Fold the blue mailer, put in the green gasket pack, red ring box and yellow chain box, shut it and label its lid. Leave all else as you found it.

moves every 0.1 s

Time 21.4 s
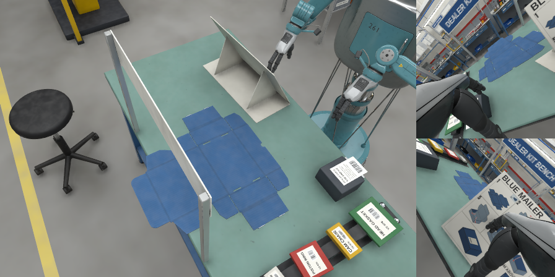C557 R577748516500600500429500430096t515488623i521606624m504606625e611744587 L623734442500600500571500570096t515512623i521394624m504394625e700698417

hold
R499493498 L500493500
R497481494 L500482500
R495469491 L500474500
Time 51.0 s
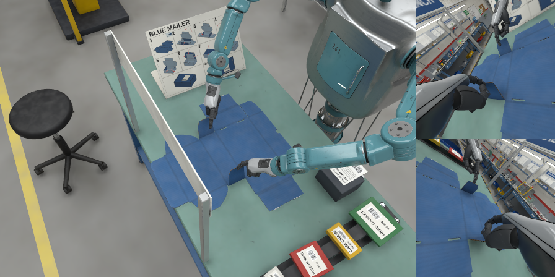C557 R504770457500600498471498404000t532578594i531614620m505540564e535674526 L540768389497600501596503472000t532422595i531383619m506460564e626687374

R475473514i500501500 Li505495497
Ri495493503 Li499503501
Ri495493503 Li495507503
Li495507503
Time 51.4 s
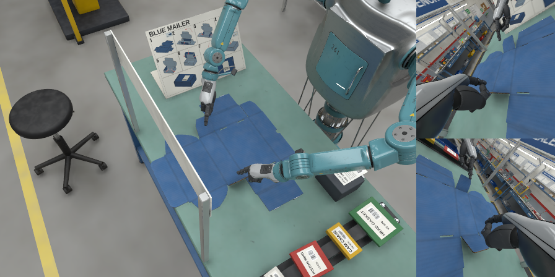C557 R498763460497600496468495405000t532578594i530612621m505540564e535670531 L541764381495600500596505474000t532422595i532387621m506460564e631686371

Ri499498501 Li496506501
Li498504500
Li500498498
hold
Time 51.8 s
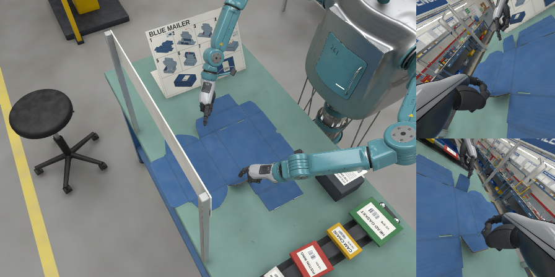C557 R498763460497600496468495405000t532578594i529610621m505540564e535670531 L541764380495600500596504474000t532422595i528395623m506460564e630686371

R499501498499499501500
R500499495498499501500
R500497491496500502500
R500496486494500503500
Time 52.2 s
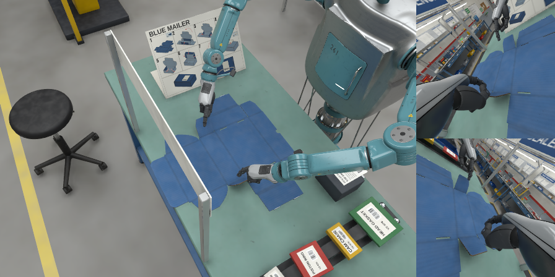C557 R497763458496600493469492405000t532578594i529610622m505540564e534671531 L541764380496600500596504474000t532422595i529390622m506460564e630686371

R498495483492500504500
R496493481491501506500
R493491482490503507500
R490490483490505507500e499516506
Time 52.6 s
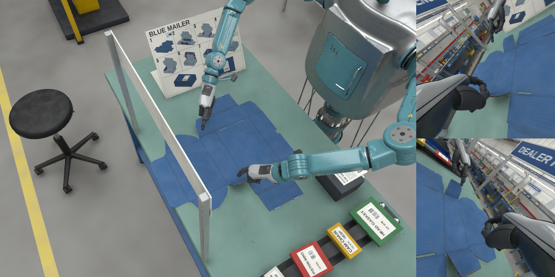C557 R495760450487597481469478408000t532578594i529610622m505540564e534676533 L541764380496600500596504474000t532422595i529390622m506460564e630686371

R486491487492507508500e500518508
R483492493495509508500e500520510
R482494501498510507500e500521513
R480496508501510506500e501521514
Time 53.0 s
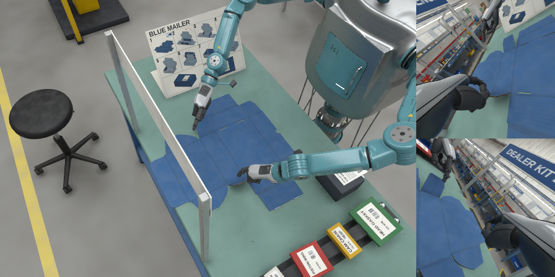C557 R488756446474594475460467415000t532578594i529610622m505540564e534683537 L541764380496600500596504474000t532422595i529390621m506460564e630686371

R481499514504510504500e502521514
R484503520506509501500e503521515
R488507525508507498500e503520516
R492509529510504495500e504519516
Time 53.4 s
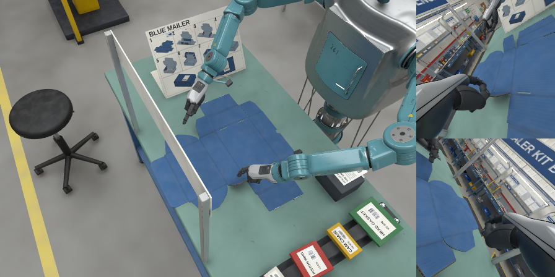C557 R481757455471595487450473418000t532578594i529610622m505540564e535692543 L541764380495600500596504474000t532422595i529390621m506460564e630686371

R497510530511501493500e505518516
R501509530510498492500e505516515
R505508528508495491500e505514515
R508505526506493490500e505512515
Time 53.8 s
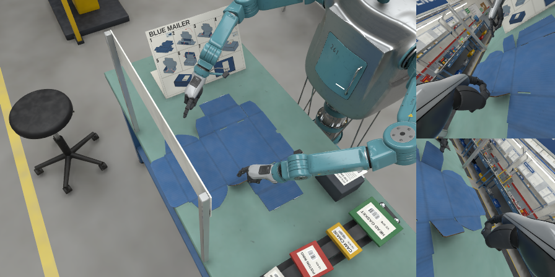C557 R481761468483598500449491415000t532578594i529610622m505540564e537699550 L541764380495600500596504474000t532422595i529390621m506460564e630686371

R510503523505491491500e505510514
R510500521503490492500e505509513
R510498517501490493500e505508511
R509498514499490494500e504506509
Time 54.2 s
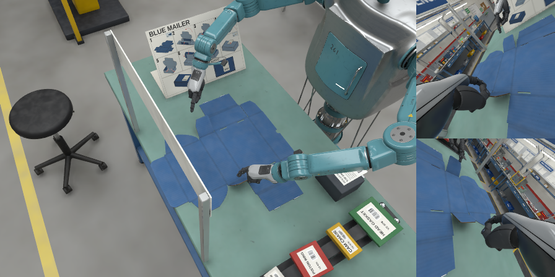C557 R486761477494600503461500408000t532578594i529610622m505540564e539703555 L541764380496600500596504474000t532422595i529390621m506460564e630686371

R508497511499491495500e503505507
R505497509499493496500e503504506
R503498506499496498500
R502499503499498499500
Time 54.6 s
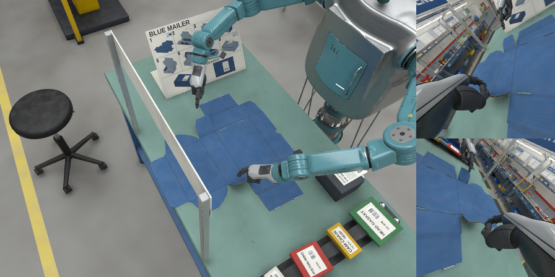C557 R489760481499600500470500405000t532578594i529610622m505540564e541704558 L541764380496600500596504474000t532422595i529390621m506460564e630686371

hold
hold
R500514500 L509499486500501498500
R500527501 L518500473500502496500e513502494
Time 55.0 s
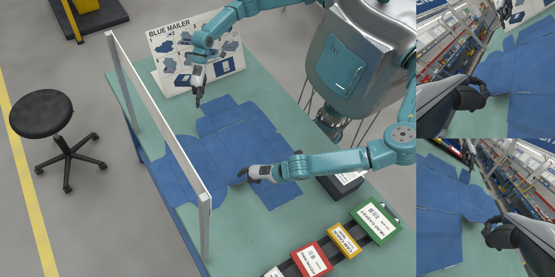C557 R489762481500600500471500404000t532578594i529610622m505540564e541705558 L542764378497600500596503473000t532422595i529390621m506460564e631687371

R501533501 L519509472500502496500
R501531500 L513517482
R504526494 L505521496500501499500
R507517488 L497518508
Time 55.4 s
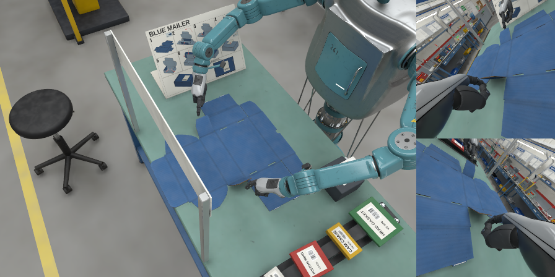C557 R490774480500600500471500404000t532578594i529610622m505540564e543711554 L548770371500600500596500471000t532422595i529390621m506460564e634691370

R510504482 L490506519
R511492479 L487494525
R513482476 L483489531e483484506
R514480475 L481493534
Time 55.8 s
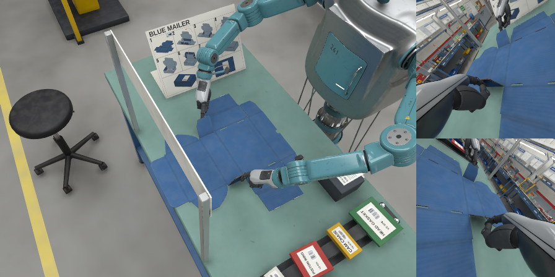C557 R494774473500600500471500404000t532578594i529610622m505540564e542711551 L544770379500600500596500471000t532422595i529390621m506460564e629689373

R515485472 L481503535
R517492468 L482513533
R519503466i500501499 L485524527
R518513467i500501499 L489528522
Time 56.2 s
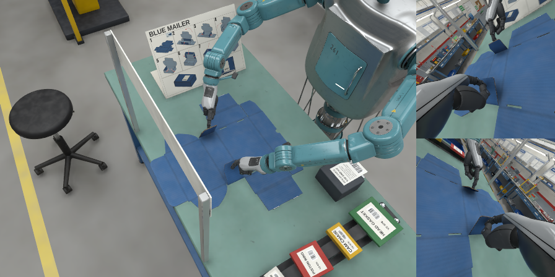C557 R502769459500600500471500404000t532578594i529609622m505540564e542711544 L535774394501600500596499471000t532422595i529391622m506460564e620691380

R515524473e505508475 L494520513
R512528479i500502499 L498508504
R507520488
L500498499i500499499
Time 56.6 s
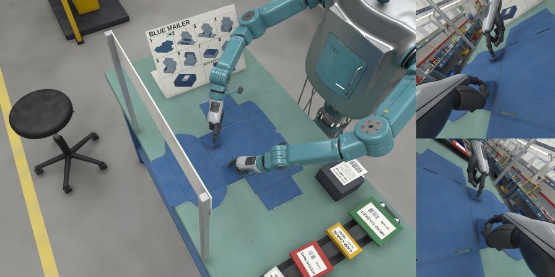C557 R507779450500600500471500404000t532578594i528611621m505540564e544714535 L534779397500600500596500471000t532422595i529390621m506460564e617694383

L500484498
R499497501 L501469498e502472491
R499484502i500499501 L501461498
R499469502 L502463498i500500501
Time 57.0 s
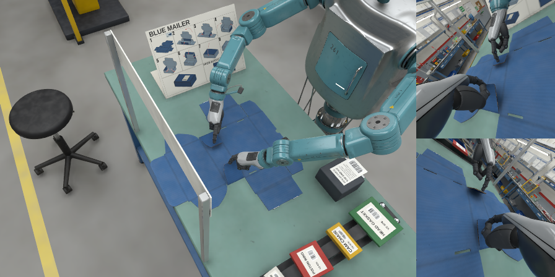C557 R506776450500600500471500404000t532578594i528611621m505540564e544714536 L534769397500600500596500471000t532422595i529390621m506460564e618685380

R499462502 L501477499
R498463502
R499477502 L500500500i500501500
hold
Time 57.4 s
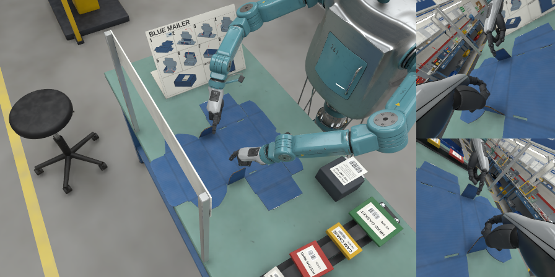C557 R506762451500600500471500404000t532578594i528610622m505540564e541708540 L534763396500600500596500471000t532422595i529390622m506460564e620681378

hold
hold
hold
hold
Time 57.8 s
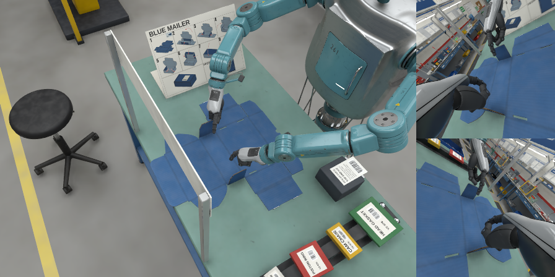C557 R506762451500600500471500404000t532578594i528610622m505540564e541708540 L534763396500600500596500471000t532422595i529390621m506460564e620681378

hold
hold
hold
Rt500496505m500500502
Rt498476522i497499501m500498517
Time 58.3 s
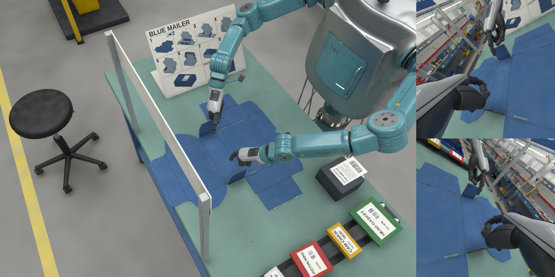C557 R506762451500600500471500404000t532576597i528610622m505540566e541708540 L534763396500600500596500471000t532422595i529390621m506460564e620681378

Rt492448531i495497502m499519548
Rt488424524i494496502m499549556
Rt485433509i495497502m499561542
Rt489456498m499545515
